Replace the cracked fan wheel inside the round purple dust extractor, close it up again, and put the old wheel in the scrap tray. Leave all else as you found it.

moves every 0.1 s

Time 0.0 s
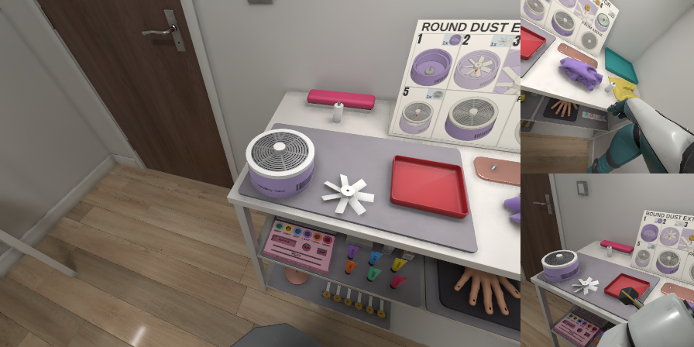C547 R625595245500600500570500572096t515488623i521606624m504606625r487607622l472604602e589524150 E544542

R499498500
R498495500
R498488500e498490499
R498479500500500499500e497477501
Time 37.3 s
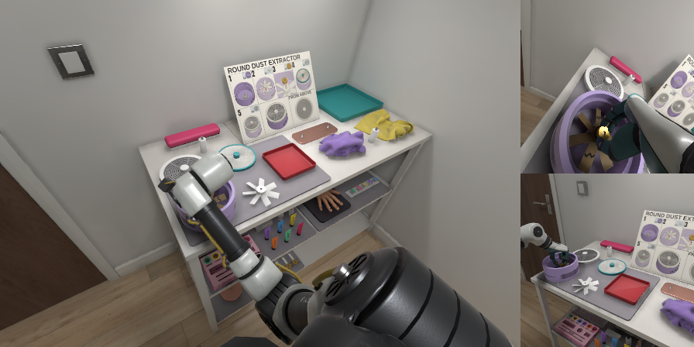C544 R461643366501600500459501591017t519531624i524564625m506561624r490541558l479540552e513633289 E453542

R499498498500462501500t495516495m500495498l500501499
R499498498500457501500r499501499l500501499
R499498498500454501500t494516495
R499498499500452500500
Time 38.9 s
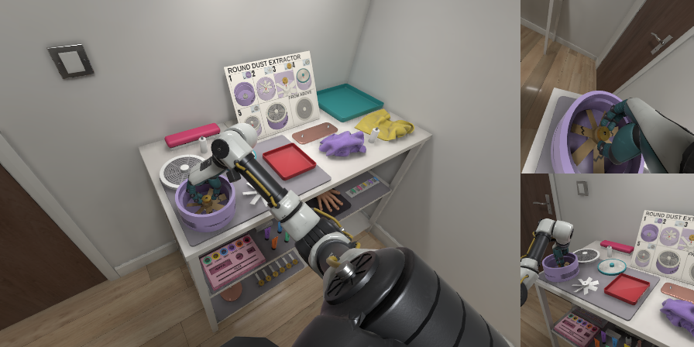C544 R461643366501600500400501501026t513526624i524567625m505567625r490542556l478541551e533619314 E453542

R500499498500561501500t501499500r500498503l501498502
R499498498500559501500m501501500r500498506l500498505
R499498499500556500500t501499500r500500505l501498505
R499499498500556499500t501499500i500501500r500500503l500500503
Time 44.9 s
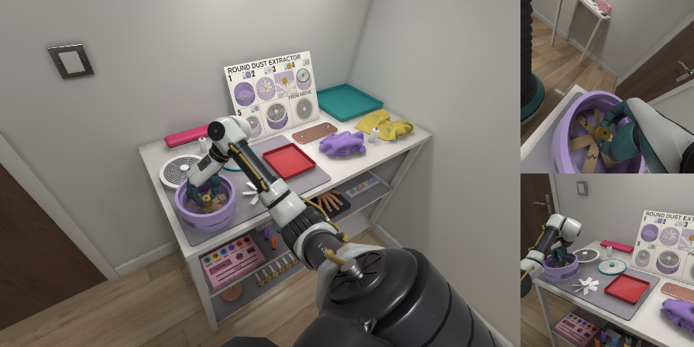C544 R461643366500600500412500452018t516530624i524563625m506563625r490542557l479541551e525615318 E453542

R500498499500516500500t500498500i500503500m500503500
R500498498500539500500t500497500i499504500m500504500
R501498498500555500500t500498500i500503500
R500498497501561500500
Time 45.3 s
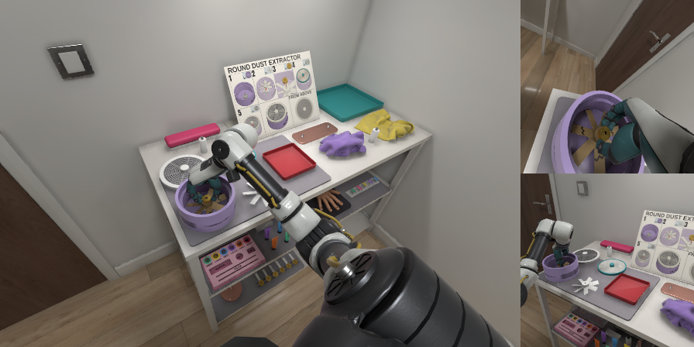C544 R461643366501600500400501503025t516527624i523567625m506567625r490541558l478540552e534619313 E453542

R500498498501561501500t499499500r500500502l501500502
R499498498501558501500t499499500i500501500m500501500r500499504l500500503
R499498499500555500500t499499500
R499499498500554499500l500499505
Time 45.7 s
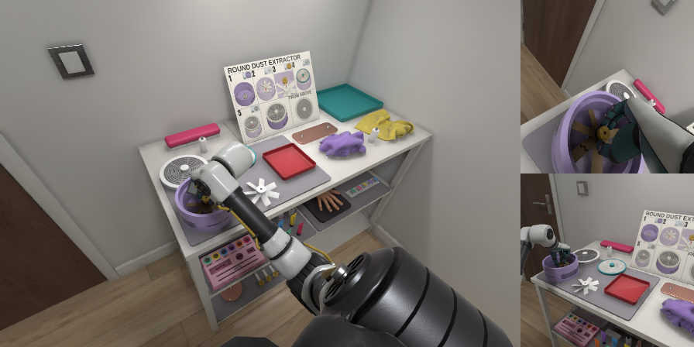C544 R461642366499600499431500572027t515526624i524568625m506568625r490540561l478540555e529630299 E453542

R499499498500555499500r500500502
R499499498500558499500r500500502
R499499498500558499500t500505500i500496500m500495500r500500504l500500502
R498498498500547498500
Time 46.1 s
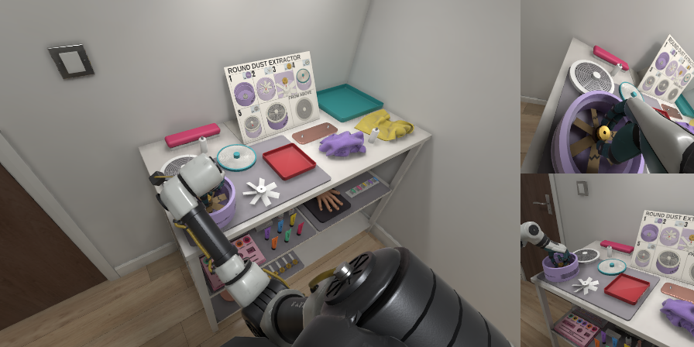C544 R461643366499600500499500600024t515528624i524566625m506566625r490540565l478539559e506633286 E453542

R498498498500531498500i500496500
R499498499500513498500t500504500i500501500m501500500
R500499498500496499500t501505499i500498500m500497499l501500499
R501499498500475499500t502512496i499495498m500494497r500500497l501500497
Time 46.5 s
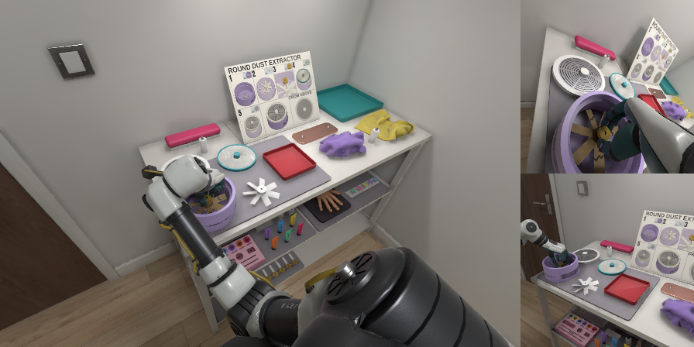C544 R461643366500600500511500599020t515530624i524566626m506565625r490540566l479539559e500631285 E453542

R501499499500458500500t502518494i499491497m499490496
R501499500500447500500t501516494i499491497
R500498499500444500500i499491498r500500497l501501497
R500498499500444500500t500516495m500493498
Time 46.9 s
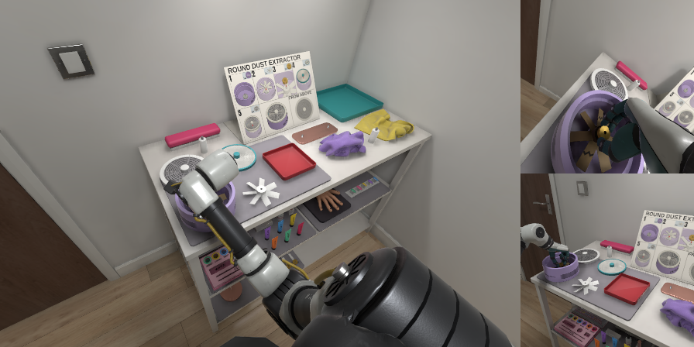C544 R461643366501600500445501584017t516531624i524565625m506562624r491540562l479539556e516633291 E453542

R499498499500444501500r499500497
R499498499500444501500r499500497l500500498
R499498499499443501500
R500498499499441500500r500501497l500500498
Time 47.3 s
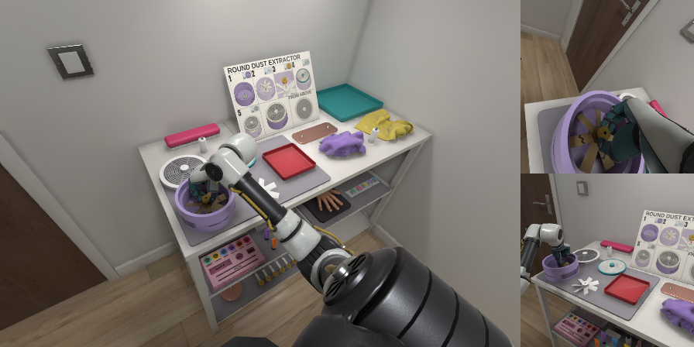C544 R461643366501600501403501524018t515531624i524564625m506563625r490540559l479540553e534625306 E453542

R500498499499439500500
R499498499499443501500
R499498499499455501500r500501499l500501499
R499498498500470501500
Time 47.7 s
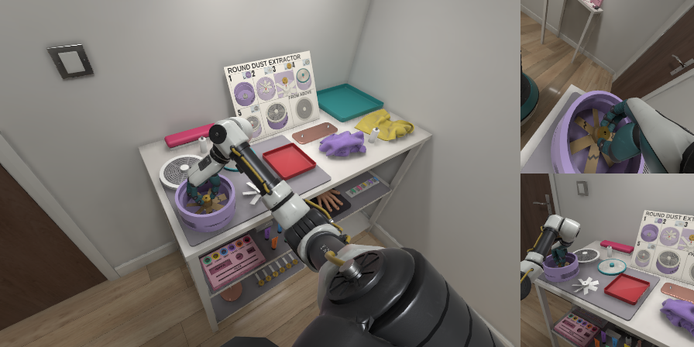C544 R461643366500600500410500457017t515531624i524564625m506562625r490541557l479540552e527616317 E453542

R500498498500485501500
Rt501517494r500501499l500501499
hold
hold
R499498498500504499500t500510498i499496499m500496499
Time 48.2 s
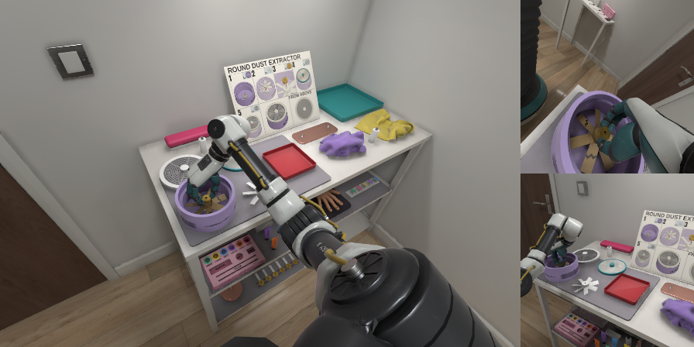C544 R461643366499600500414499449017t515531624i524564625m506562625r490542556l478542551e524615319 E453542

R499498498500510499500t500501500i500499500m500499500
R500499498500529499500t500498500i500502500m500502500l500500501
R501499498501548500500t500497500i500505500m500504500
R501499498501560500500i500504500
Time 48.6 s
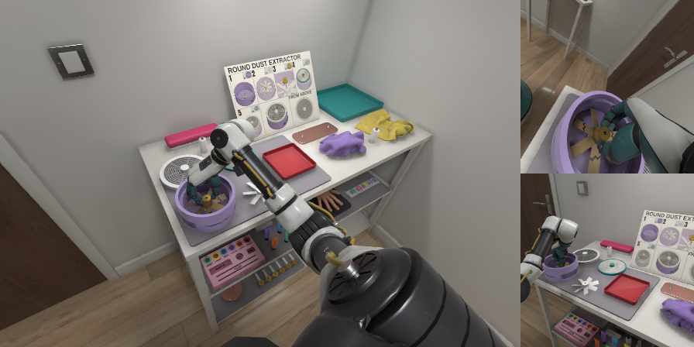C544 R461643366501600500402501480023t515528624i524566625m506565625r490542556l478542551e532618315 E453542

R500498498501562501500i500502500
R499497498501560501500
R498498499501558500500
R499498499500556500500t500499500m500501500r500498504l500500501
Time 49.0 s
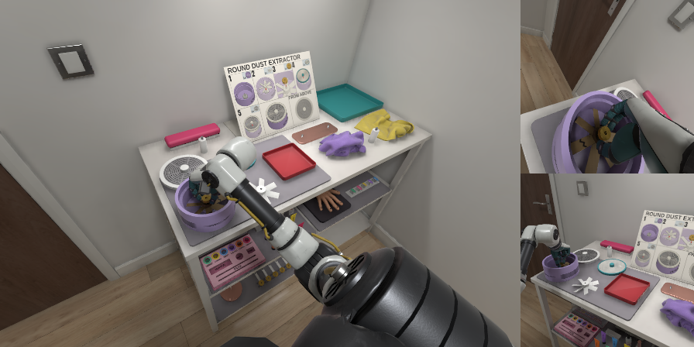C544 R461643366500600500417500556026t515527624i524568625m506566625r490542556l478542552e531628301 E453542

R499498499501556500500m500502500r500499504l501498505
R500497499501557500500r500498504l500499503
R500497498501559499500r500499505l501497504
R500497498500555499500t500505500i500496500m501495500r500499506l501499505
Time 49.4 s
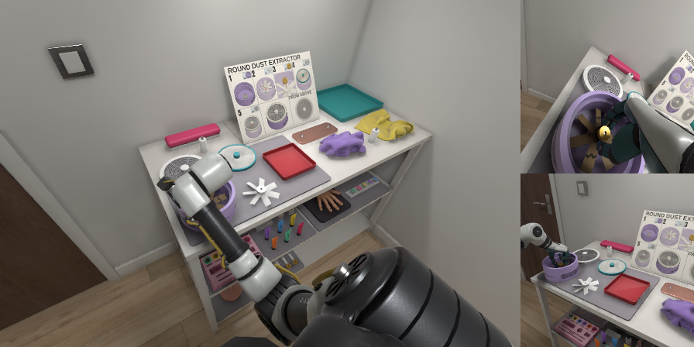C544 R461643366499600499478501598027t515526624i524568625m506568625r490540561l478540555e509633287 E453542

R499497498501542498500
R500497499501524499500t500505500i500496500
R500498499501508499500t500504500i500501500m500500499
R501498499500488499500t501502500i500499500m500497499
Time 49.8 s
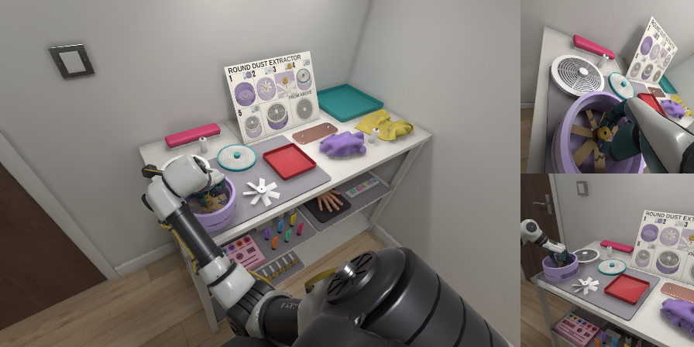C544 R461643366500600500516500599021t515530625i524565626m507566626r490540566l479539560e499631285 E453542

R501498499500468499500t501509497i499495499m499494498r500501498l500500498
R501498499500453500500t501515495i499491498m499490497r500500497
R501498499501446501500t501518494i498491497m499490496l501500497
R500498499500444501500t500518494i499491497r500500497l501500497
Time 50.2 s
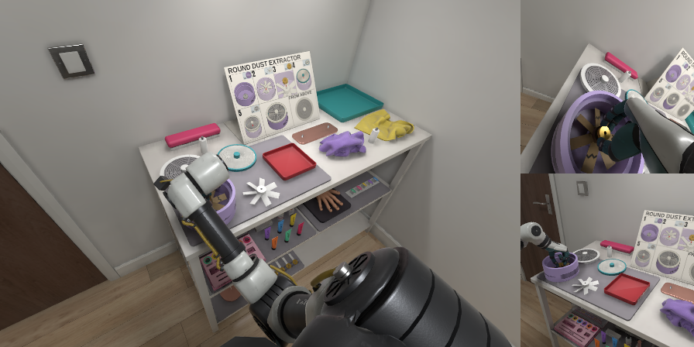C544 R461643366501600500464501593017t516531624i524563625m506564625r490540564l479539558e513633289 E453542

R500498499500444500500r500500497
R500498499500445500500r500500497l500500498
R500498499500444501500t499518494m501492497r500500497l500500498
R500498499499442501500
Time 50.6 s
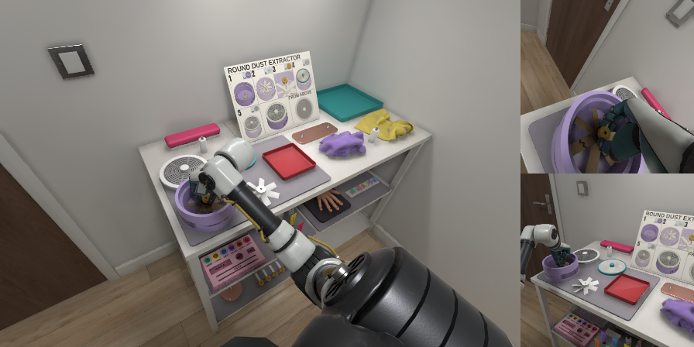C544 R461643366502600501410501543017t516532624i524563625m506563625r491540560l479539555e533626304 E453542

R500498499499440501500r500501497l500501498
R499498499499440501500
R499497499499448501500
R499497499499461501500t501515495i498493498m500492497l500500499
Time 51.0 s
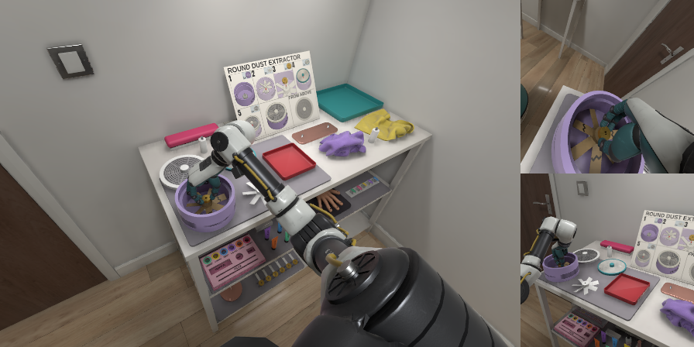C544 R461643366500600500405501469017t514532624i524563625m507564625r491541558l479540553e529617316 E453542

R499498499500479501500t500506498i499497499m500497499
R499498498500496500500t500499500i500501500m500501500r500500501l500500501
R500498498500521500500t500498500i500503500m500503500l500500501
R500498499500544499500t500497500i500505500m500505500
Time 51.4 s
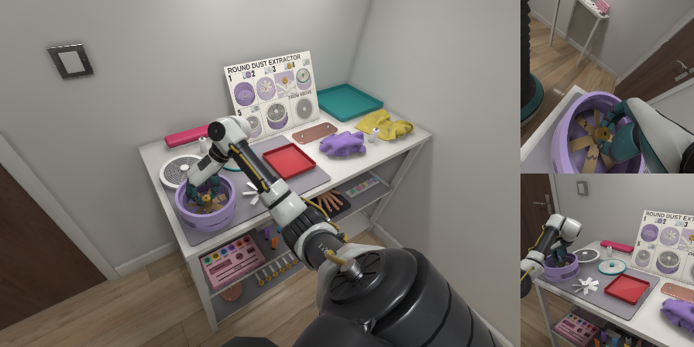C544 R461643366500600500408500460021t514528624i524564625m507565625r491541558l479540553e527616317 E453542

R501498499501558500500
R500498498501562500500t500499500i500501500m500502500
R499498497501560501500t500499500r500500501l500500501
R498498498501558501500t500499500i500500501r500500503l501499502
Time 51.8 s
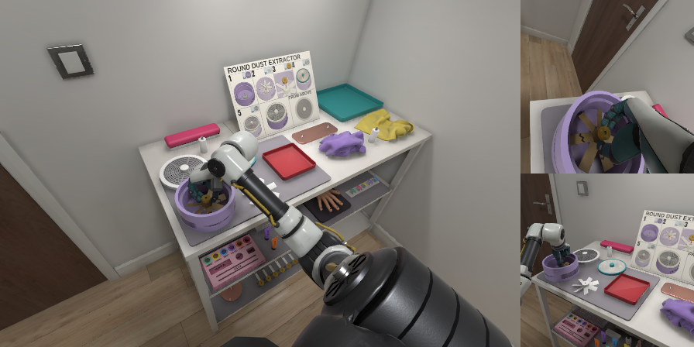C544 R461643366501600500407501537026t515527624i524567625m507569625r491541559l478540553e534625306 E453542

R499498499501555500500t500499500i500501500r499500504l501498503
R500498499500556499500t500499500r499500504l501498503
R500498499500556499500r499501503l500500502
R499498499501558499500r500500502l500500502
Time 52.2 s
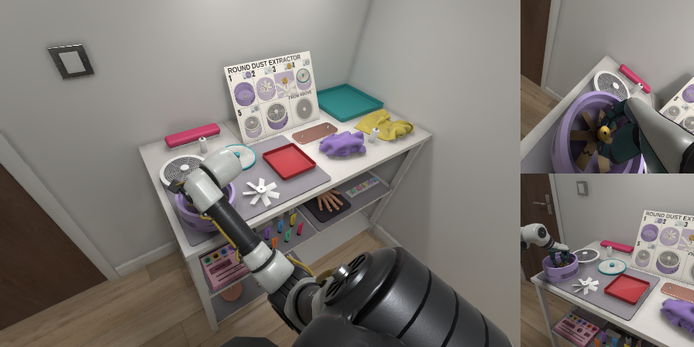C544 R461642366499600499456501590028t515526624i524568625m507569625r490541563l479538557e516633291 E453542

R499499498501556499500t500505500i499496500m500495500r500500503l500501503
R499498498501544499500i499491500
R500498498500528498500i500496500m500495500
R500498499500510499500t500501500i500501500m499500500
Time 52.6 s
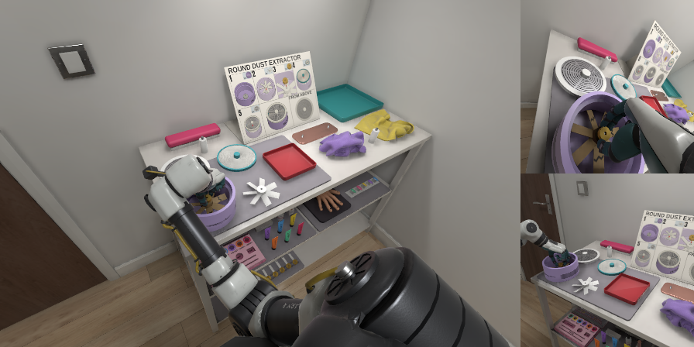C544 R461643366500600500514500599020t514529624i524563625m507565626r490541566l479539560e500632285 E453542

R501498498500493499500t501505499i500499500m499497499r500500499l500500499
R501498498500471500500t502512496i499495498m499494497r500500497l500500497
R501498499500455500500t502516495i499492498m500491497l501500497
R501498499501446500500t501516494i498492497m500491496r500500497
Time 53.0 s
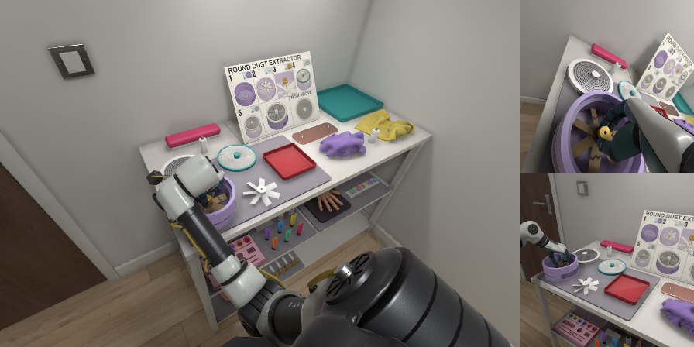C544 R461643366500600499485501599018t516531624i524564625m506564625r490541564l479539558e507633287 E453542

R501498499501444500500t500516495m500492497r500500497l501501497
R500498499500444500500t499516495
R500498499500444500500i499492498r500500497
R500498499500444501500t498516495r500500497l500500498
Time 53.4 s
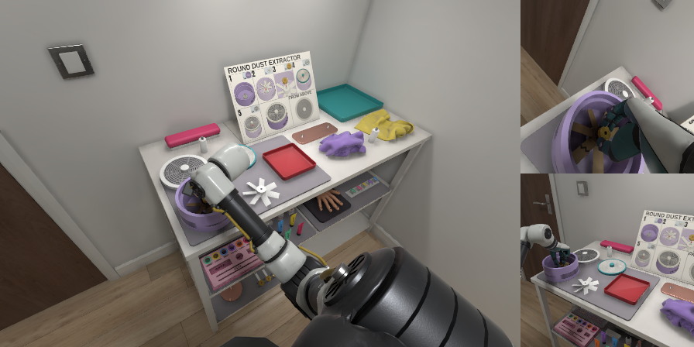C544 R461643366501600500422501562017t516531624i523563625m506564625r490541561l479540555e528629299 E453542

R500498500499442501500
R500498500499440501500r500501497l500500498
R500498500499439501500
R499498500500446501500
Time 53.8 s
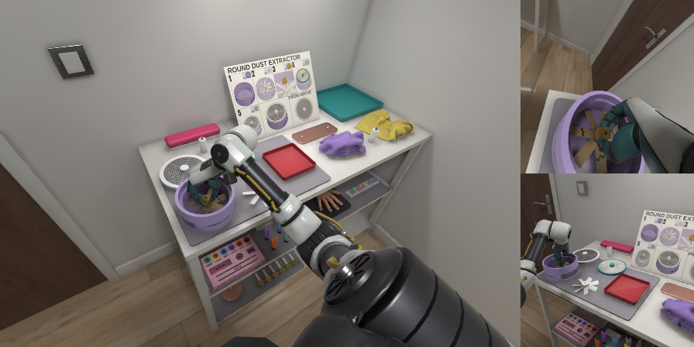C544 R461643366501600500401501489017t515531624i523563625m506564625r490541558l479540552e533619314 E453542

R499498500500457501500t499515495i499493498r500501499l500501499
R499498499500475501500t499507498i500497499m500497499
R499498499500492500500t500499500i500501500m500501500r500500501l500500501
R499498499500516500500t500498500i500503500m500503500r500499501l500499501
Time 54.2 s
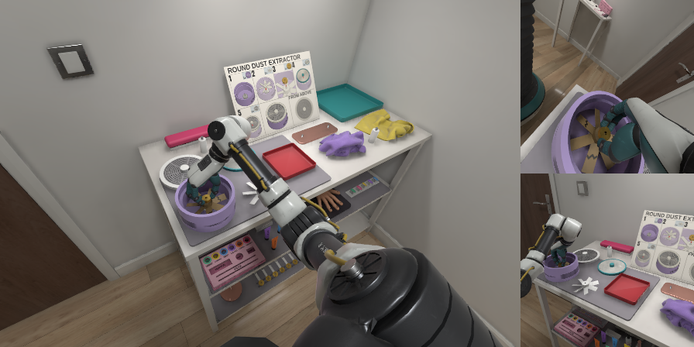C544 R461643366500600501412500452019t515530624i524563625m506564625r490542557l478541552e525615318 E453542

R500498499500539500500t500497500i500503500m500503500
R501498498500555500500
R500498497500562500500i500501500
R499498497500561501500
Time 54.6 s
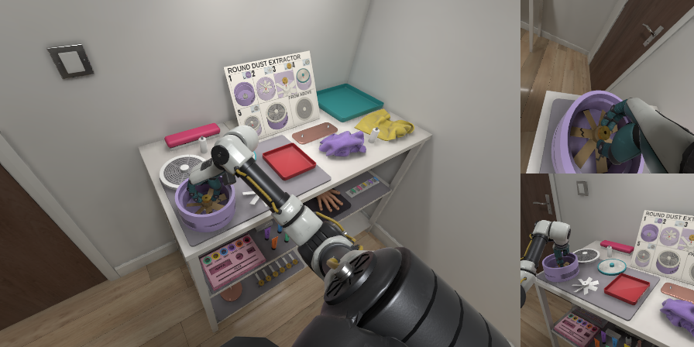C544 R461643366501600500401501513025t515527624i524566625m506567625r490541558l478540553e535621310 E453542

R498498498501558501500l501500501
R499498499501555500500t500499500i500501500r500500502l501499502
R499499499500555499500t500498500m500501500r500501504l501498503
R500499498500555499500i500501500r500500504l500499505
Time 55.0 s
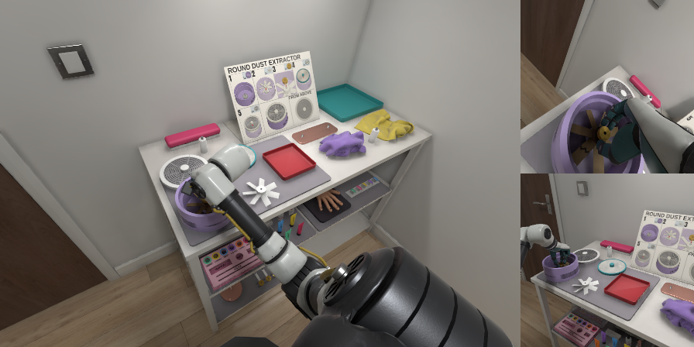C544 R461642366499600500437500578026t515527624i524567625m506567625r490541560l479539554e523631295 E453542

R499499498500558499500r500500504
R499499498500558499500t500504500i500496500m500496500r500499505l500501504
R498498498500547498500
R499498498500532498500m500496500
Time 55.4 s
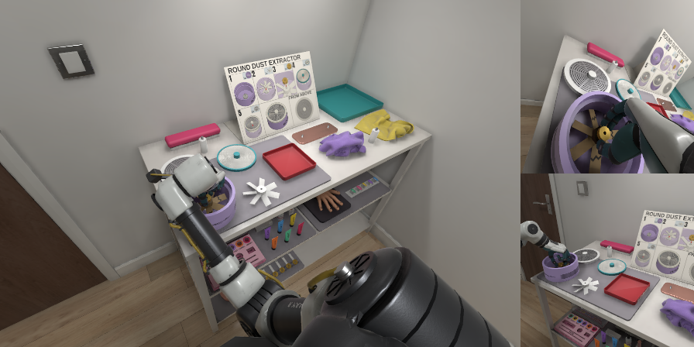C544 R461642366499600500505500600022t515528624i524565625m506565625r490540566l479539559e502632285 E453542

R500498498500516499500t500503500i500501500m500496500
R500499498500506499500t500501500i500499500m500499500
Rt501508498i499495499m500496498r500500498l500500498
Rt501515496i499492498m500494497r500500497
